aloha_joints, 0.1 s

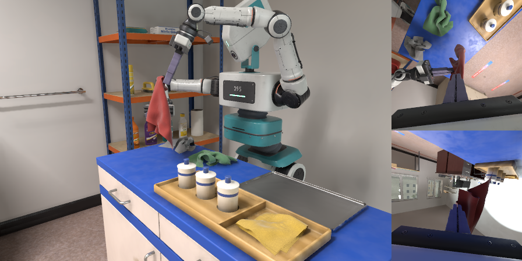R joints 96 51 -111 115 -46 -27 -44, 591 -42 198, 72 70 4, -70 72 0, 2. L joints 154 3 -141 67 -18 68 173, 540 17 331, 35 -24 -91, 66 75 5, 2. Torso joints 218. Base. Camera 1114 934 404, -59 -77 -24, -79 61 -1
[2.682, 0.045, -2.457, 1.169, -0.314, 1.193, 3.013, 0.01, 1.680, 0.889, -1.938, 2.000, -0.806, -0.464, -0.776, 0.01, 0.218, 0.000, 0.000, 0.000]

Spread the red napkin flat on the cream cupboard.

[2.684, 0.046, -2.456, 1.168, -0.314, 1.195, 3.013, 0.04, 1.831, 0.842, -2.123, 2.002, -0.862, -0.544, -0.631, 0.00, 0.218, 0.000, 0.000, 0.000]
